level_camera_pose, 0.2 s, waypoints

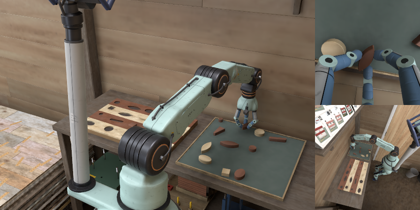R 385 854 1365, 0 100 0, -68 0 74, 24, tips 0 -19 147, 16 10 147, -18 11 146. Base. Camera 904, -1 48 88, 100 3 0
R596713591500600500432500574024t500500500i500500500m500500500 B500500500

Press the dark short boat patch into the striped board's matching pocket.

R582708589500600500454500589010t500504498i497498499m502498499
